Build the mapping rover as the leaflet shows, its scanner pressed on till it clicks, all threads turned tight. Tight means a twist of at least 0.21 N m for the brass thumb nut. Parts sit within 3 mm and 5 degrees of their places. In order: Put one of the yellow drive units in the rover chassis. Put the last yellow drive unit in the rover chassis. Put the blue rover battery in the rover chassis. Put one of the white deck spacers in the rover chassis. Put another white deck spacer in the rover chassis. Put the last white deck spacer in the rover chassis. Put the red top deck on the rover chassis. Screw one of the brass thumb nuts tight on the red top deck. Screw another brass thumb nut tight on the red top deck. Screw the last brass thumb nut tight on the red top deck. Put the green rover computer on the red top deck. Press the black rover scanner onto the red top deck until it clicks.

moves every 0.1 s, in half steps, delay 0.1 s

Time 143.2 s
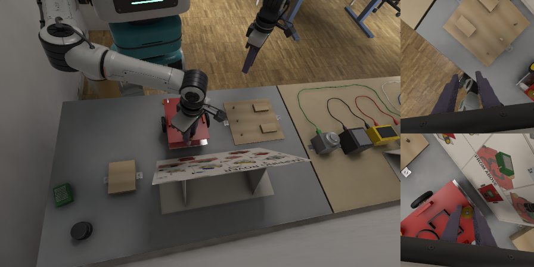C562 R506658330500600500441500419025e433583344 L562640402500600500451500413038e591583470

R500500500500548500500
R500500500500590500500
R500500500500608500500
R499500498500610500500
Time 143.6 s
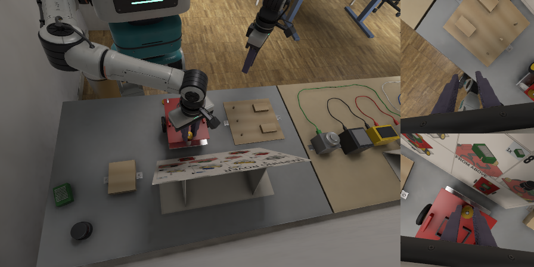C562 R507658330500600500407500463025e433582345 L562640402500600500451500413038e591583470

R499502498500610500500
R499502498501612502500
R499500498501612502500e505488504
R499500498500612500500
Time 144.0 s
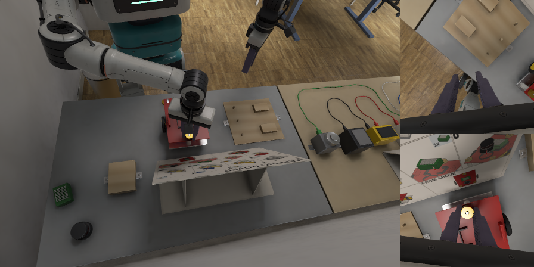C562 R507658330500600500406500535025e433582345 L562640402500600500451500413038e591583470

R499500498500612500500
R497500499500612500500
R497500499500612500500
R497500499501612502500
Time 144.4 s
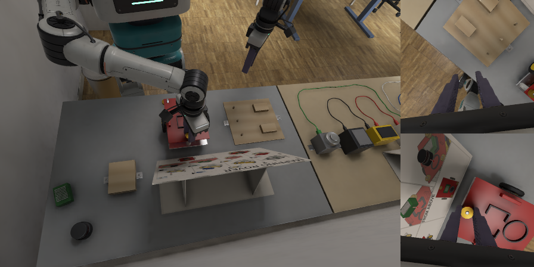C562 R507658330500600500474500597025e434579345 L562640402500600500451500413038e591583470

R498500501501612502500
R498502501500612500500
R498502501502612499500e504486502
R498502501502612499500
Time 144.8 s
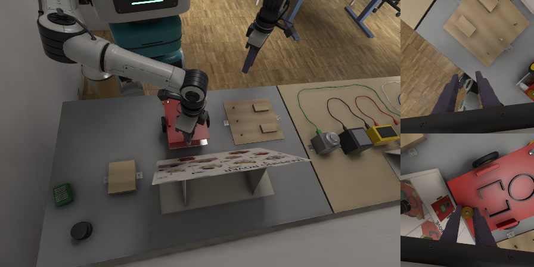C562 R507658330500600500555500583025e434577346 L562640402500600500451500413038e591583470

R498502501501612502500
R498502501501610502500
R498500501502610499500
R498500501502612499500
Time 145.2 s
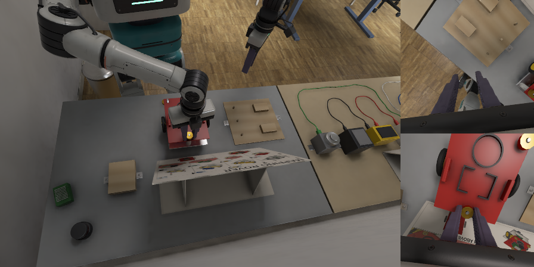C562 R507658330500600500597500525025e435575347 L562640402500600500451500413038e591583470

R498500501501612502500
R498500501501612502500
R498500501501612502500
R498502501501612502500e508482509
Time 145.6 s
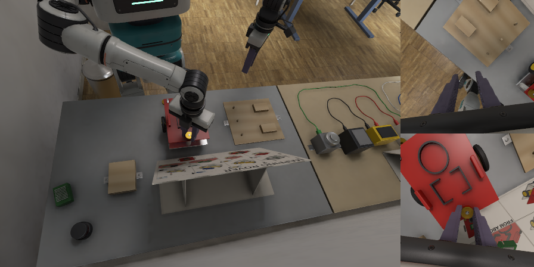C562 R506658330500600500576500435025e436572348 L562640402500600500451500413038e591583470

R498502501501612502500
R500502500501604502500
R500500500502564499500
R500500500502522499500
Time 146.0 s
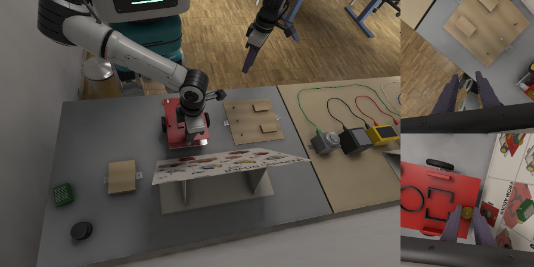C562 R506658330500600500517500401025e437569349 L562640402500600500451500413038e591583470

hold
hold
R500500500500500500511
hold
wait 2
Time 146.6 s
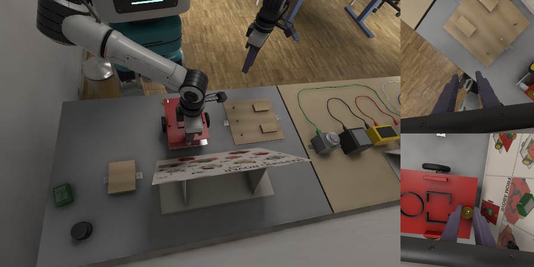C562 R506659330500600500515500401035e437569349 L562640402500600500451500413038e591583470

hold
hold
R500500500500474500500
R500500500500428500500
R500502500500396500500
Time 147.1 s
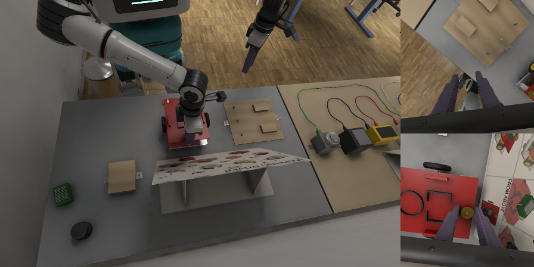C562 R506658330500600500523500403036e437569349 L562640402500600500451500413038e591583470

R500502500500386500500
R500500500500384500500
R500500500500386500500
R500500500499386498500
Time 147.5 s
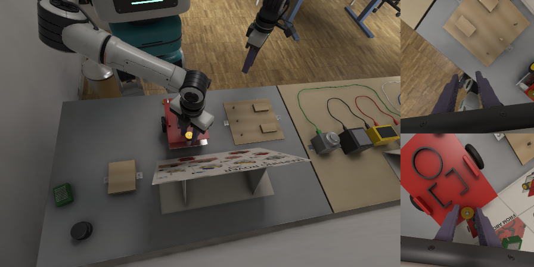C562 R506659330500600501592500461036e435574347 L562640402500600500451500413038e591583470

R500500500499384498500
R500500500498384501500
R500500500498386501500
R501500502500386500500
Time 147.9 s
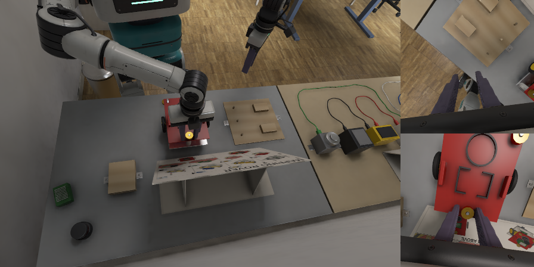C562 R506659330500600500589500545036e434576346 L562640402500600500451500413038e591583470

R499500498502384499500e496506498
R499500498500384500500
R500500500499386498500
R501500502500386500500
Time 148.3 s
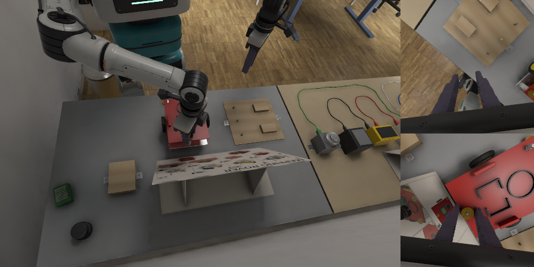C562 R506659330500600500523500597036e434578345 L562640402500600500451500413038e591583470

R500500500500386500500
R500500500500384500500
R500500500500384500500
R500502500500412500464
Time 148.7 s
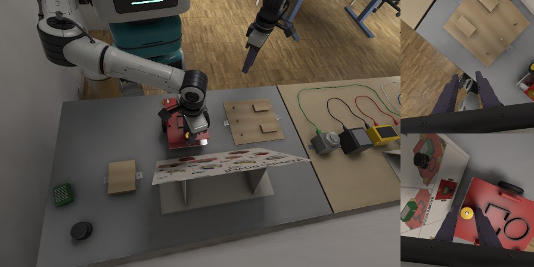C562 R506658330500600500440500580036e433581345 L562640402500600500451500413038e591583470

R500500500500458500500
hold
hold
hold
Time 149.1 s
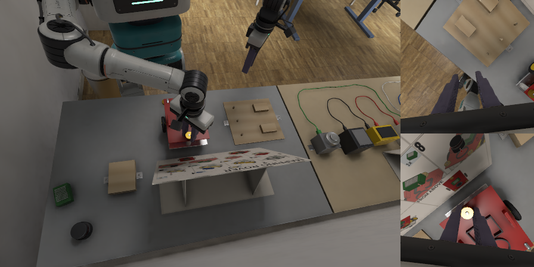C562 R507659330500600500419500559025e433581345 L562640402500600500451500413038e591583470

hold
R500500500500526500500
R500500500500570500500
R500500500500600500500
R500500500500610500500e502486503
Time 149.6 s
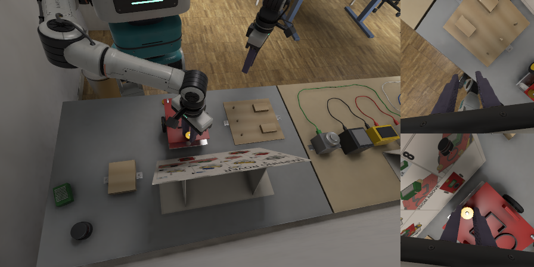C562 R506659330500600500444500583025e433580345 L562640402500600500451500413038e591583470

R500500500500612500500
R500500500500610500500
R500500500502610499500
R500500500502612499500
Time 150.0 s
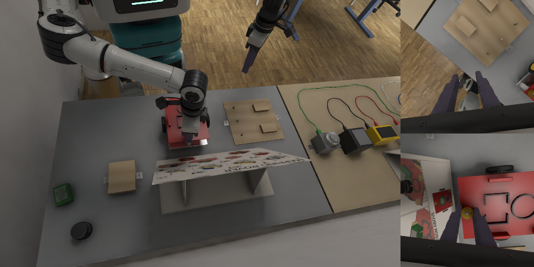C562 R506659330500600500524500597025e434578346 L562640402500600500451500413038e591584470

R500500500502612499500
R500500500502612499500
R500500500502612499500e505484504
R500500500502612499500
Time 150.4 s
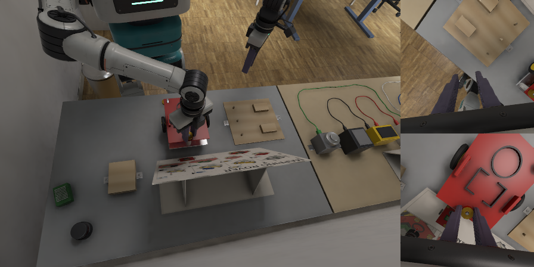C562 R507659330500600500589500546025e435575346 L562640402500600500451500413038e591583470

R500500500500610500500
R500500500500610500500
R500498500502612499500
R500498500502612499500
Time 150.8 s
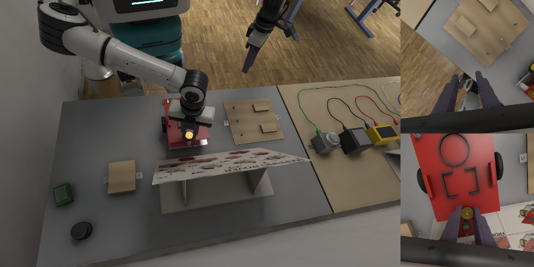C562 R507659330500600500593500464025e435573347 L562640402500600500451500413038e591583470

R498498501500586500500
R498498501501542502500
R498498501501514502500
hold
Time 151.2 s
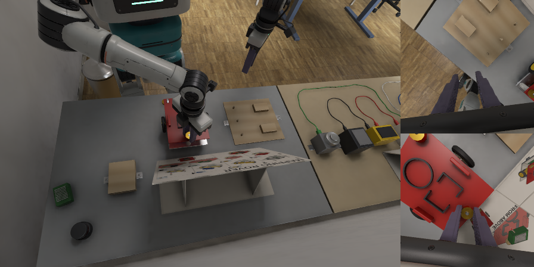C562 R507659330500600500566500425025e436572348 L562640402500600500451500413038e591583470

hold
R497498499500502500513
hold
hold
hold
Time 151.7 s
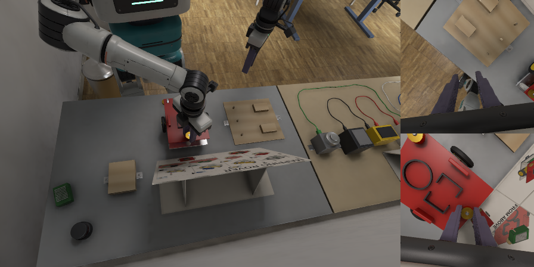C562 R506659330500600500565500424039e436571348 L562640402500600500451500413038e591583470

R500500500
hold
R501488502
R501462502500498500500
R508444516500482500500
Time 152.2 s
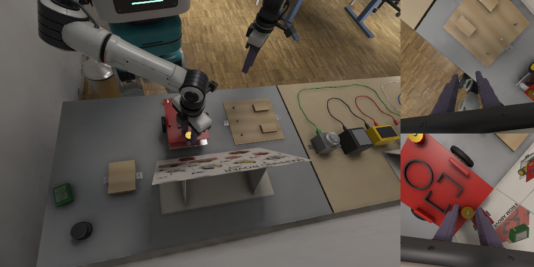C562 R506657330500600500565500424038e436570348 L562640402500600500451500413038e591583470

R521444541500456500500
R528454560500436500503
R529462565500426500500
R526470564500424500500
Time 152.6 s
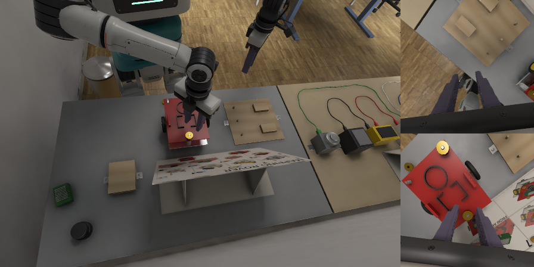C562 R511645340500600500588500452038e438565351 L562640402500600500451500413038e591583470

R519476564500424500500
R514480560500422500505
R509484556500422500500
R504488554500424500500
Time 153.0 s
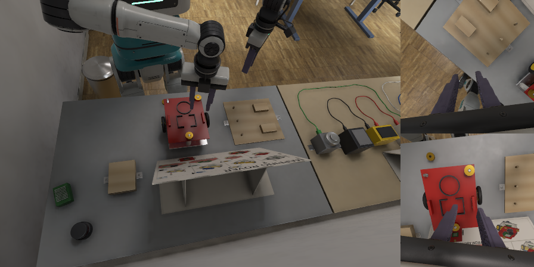C562 R515640353500600500600500509043e440563353 L562640402500600500451500413038e591583470

R497490552500424500500e499492503
R492490548502424499500e496492500
R487494546503422501500
R480498543500422500503
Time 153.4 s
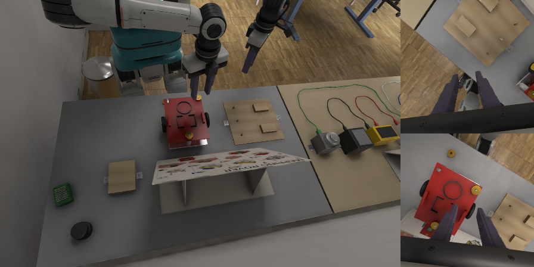C562 R514638363500600500582500557043e440562353 L562640402500600500451500413038e591583470

R475502539500424500500
R471504537500424500504
R464508537501424502500
R458512531501424502500
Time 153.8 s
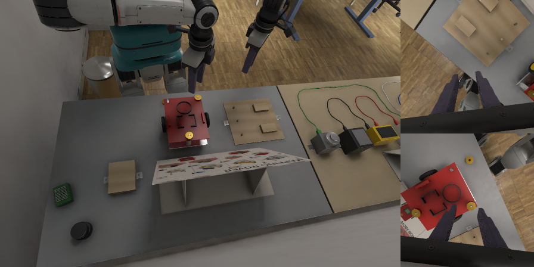C562 R508638373500600499530500595047e436563351 L562640402500600500451500413038e591583470

R454516529501422502500
R448524526500422500503
R442532525500424500500
R437544521501424502500
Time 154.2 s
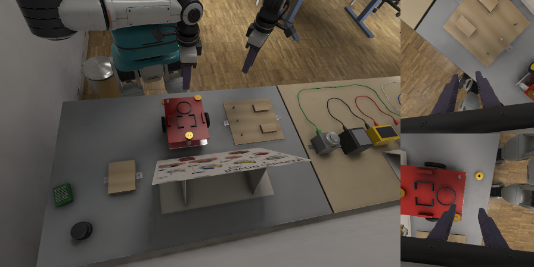C562 R497643379500600499471501596050e429567346 L562640402500600500451500413038e591584470

R433556518501424502500
R436572514501432502500
R445588511501446502500e473540484
R462590507500464500503
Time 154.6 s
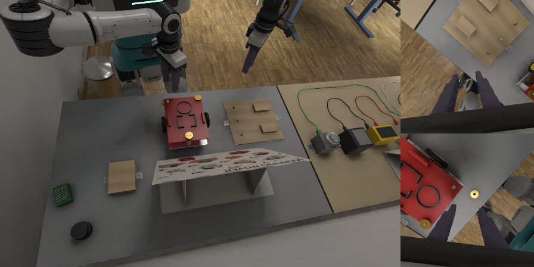C562 R483657383500600500426500568050e421576342 L562640402500600500451500413038e591584470

R479582504500480500500
R491558501501492502500
R497526499
R499504498500500500500
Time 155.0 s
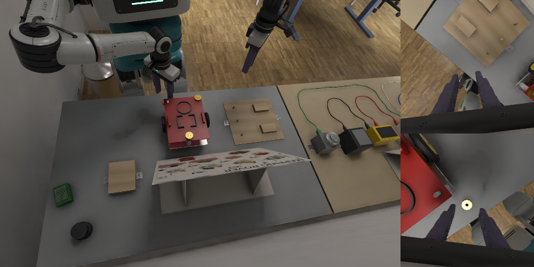C562 R479672384500600500418499557053e421582341 L562640402500600500451500413038e591584470

hold
hold
hold
hold
R502516499
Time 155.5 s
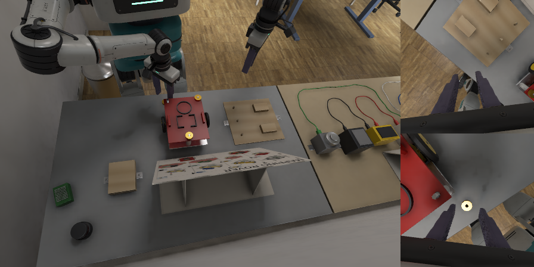C562 R479672383500600500417500556053e421582341 L562640402500600500451500413038e591584470

R501534497
R499540498
R500538500
R500530500
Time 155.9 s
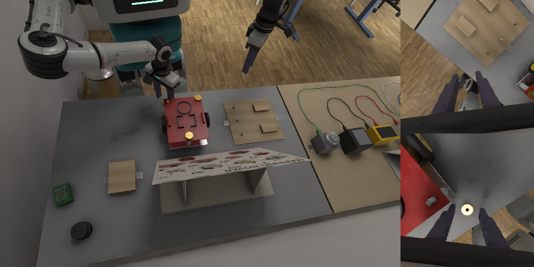C562 R479680383500600500418500557053e422587341 L562640402500600500451500413038e591584470

R500520500
R500510500
hold
R500500500
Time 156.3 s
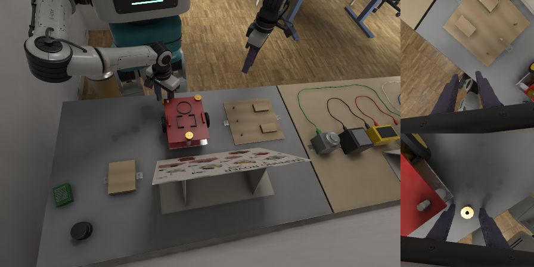C562 R479683383500600500418500557053e422589341 L562640402500600500451500413038e591584470

R500500500500500500460
R500500500500500500460
R500500500500500500460
R500500500500500500460
R500500500500500500471
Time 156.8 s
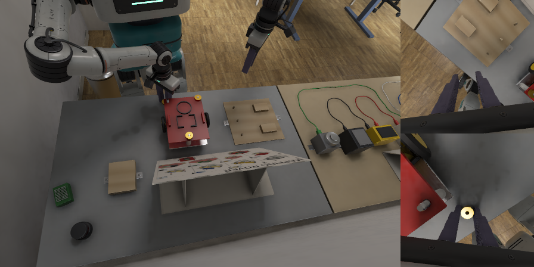C562 R479683383500600500418500557025e422589341 L562640402500600500451500413038e591584470

hold
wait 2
R500474500500498500500
R501446497500490500500
R504422491500470500500
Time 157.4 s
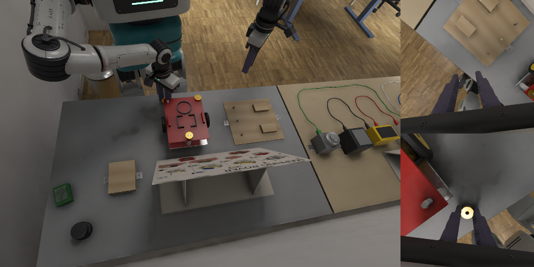C562 R479679383500600500417500555025e422588341 L562640402500600500451500413038e591584470

R505408485500450500500
R507410481500434500500
R508422479500426500500
R508434476498422501500
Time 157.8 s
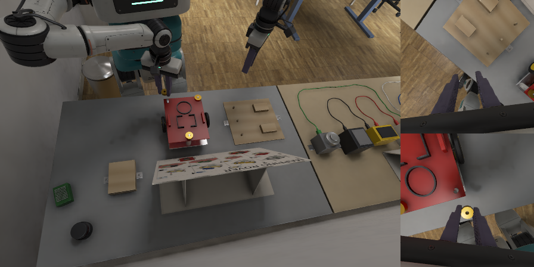C562 R481658379501600500401501510025e417576341 L562640402500600500451500413038e591584470

R507442477498422501500
R507452477500422500500e489482502
R507458477500422500500
R508466476498420501500
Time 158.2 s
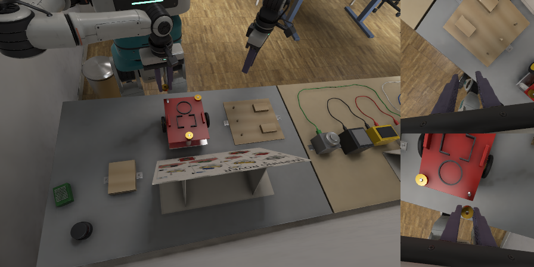C562 R482648374501600500409501460025e415572341 L562640402500600500451500413038e591583470

R508476476498420501500
R507494477500422500500
R506512480500426500500
R505534485500444500500
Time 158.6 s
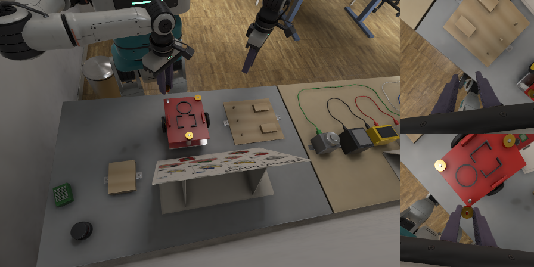C562 R484645369500600501453500412025e414575340 L562640402500600500451500413038e591583470

R504546491500468500500
R502532496499486498500
hold
R500500500
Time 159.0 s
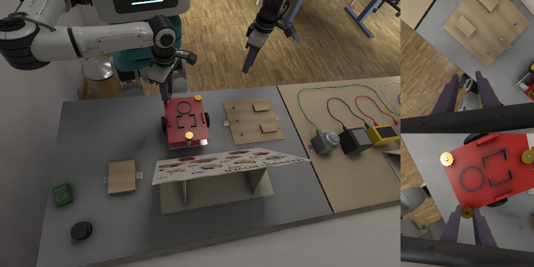C562 R484651368500600500467500406025e414579340 L562640402500600500451500413038e591583470

hold
R499502498
R500510500
R500520500e506502501
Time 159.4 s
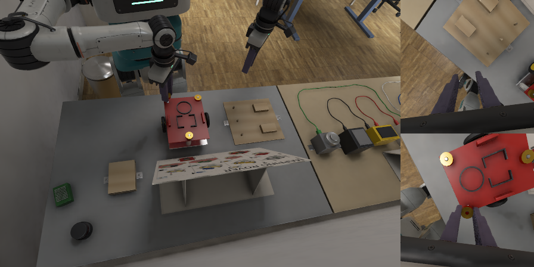C562 R484652368500600500467500406025e414579340 L562640402500600500451500413038e591583470

R502518499
R502510499
R500508500
R500508500
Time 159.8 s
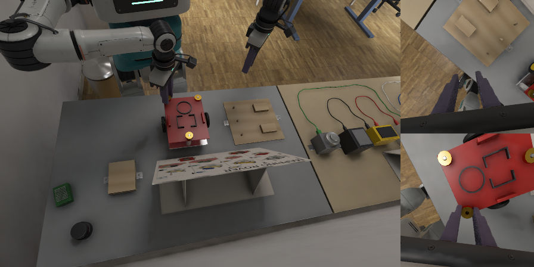C562 R484655367500600500467500406025e415580340 L562640402500600500451500413038e591583470

R500506500
R500504500
hold
hold
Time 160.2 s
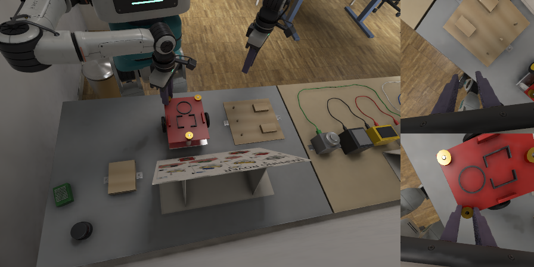C562 R484656367500600500467500406025e415580339 L562640402500600500451500413038e591583470

hold
R500506500
R500512500
hold
R502504499500508500500
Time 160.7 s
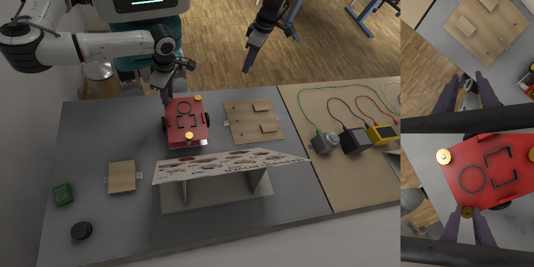C562 R484657368500600500467500406025e415581339 L562640402500600500451500413038e591583470

R502504499500546500500
R502504499500590500500
R500504500500610500500
R499504498500614500500
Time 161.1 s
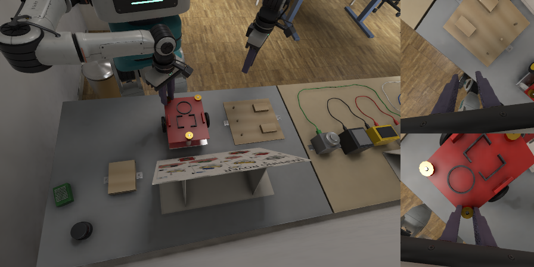C562 R484657368500600500422500438025e415581339 L562640402500600500451500413038e591583470

R499504498500614500500e504492502
R499504498500614500500
R499504498501614502500
R499504498501614502500
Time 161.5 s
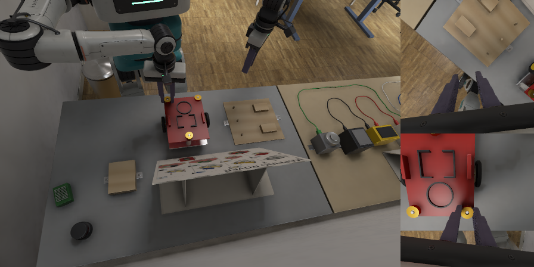C562 R484657368500600500402500518025e415579340 L562640402500600500451500413038e591583470

R499504498500616500500e501490502
R499504498500616500500
R499504498500614500500
R497504499500614500500
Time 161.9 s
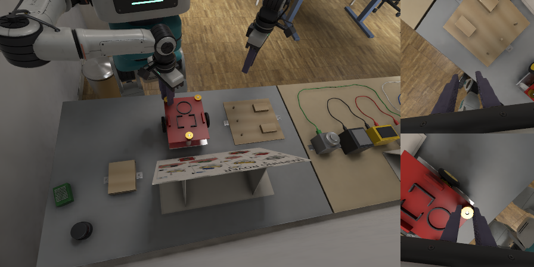C562 R484657368500600500440500580025e415578340 L562640402500600500451500413038e591584470

R498504501500614500500
R498504501500614500500e501488502
R498504501502614499500
R498504501502614499500
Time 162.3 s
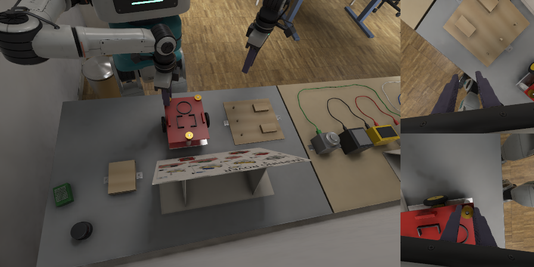C562 R484658368500600500531500595025e416575340 L562640402500600500451500413038e591583470

R498504501500614500500
R498504501501614502500e505484504
R498504501503616501500
R498504501500614500500
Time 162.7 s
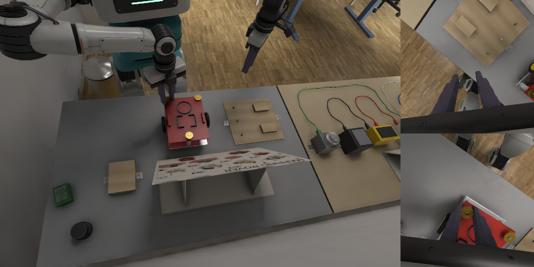C562 R484658367500600500592500538025e416572341 L562640402500600500451500413038e591583470

R500504500500614500500
R501504502502614499500
R501504502502614499500
R501504502502606499500
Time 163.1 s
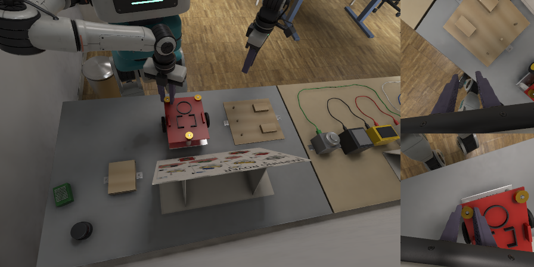C562 R484658367500600500589500455025e417570342 L562640402500600500451500413038e591583470

R501504502502566499500
R501504502502524499500
hold
hold
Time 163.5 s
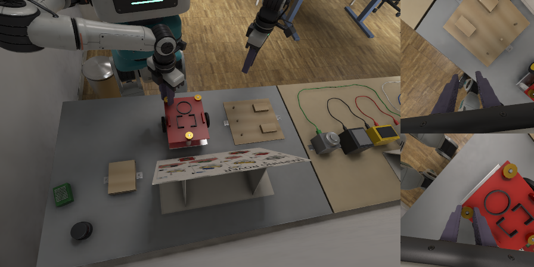C562 R484658367500600500572500431025e417570342 L562640402500600500451500413038e591583470

R501504502500500500511
hold
hold
R501504502502500499500
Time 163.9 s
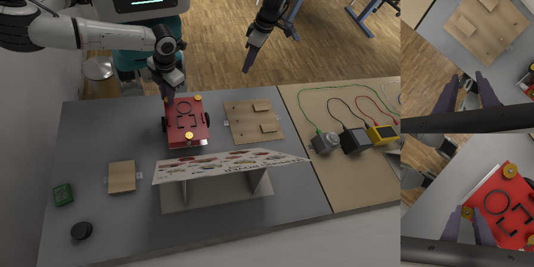C562 R484658368500600500572500431036e417570342 L562640402500600500451500413038e591583470

R500500500500492500500
R499500498500454500500
R500500500500412500500e499506498
R500500500500392500500
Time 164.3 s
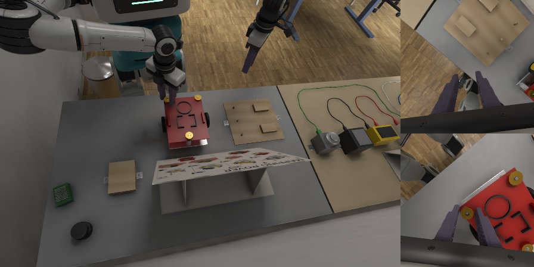C562 R484658368500600500591500459036e417571342 L562640402500600500451500413038e591583470

R500500500500388500500
R500500500500388500500
R500500500500388500500
R500500500500388500500
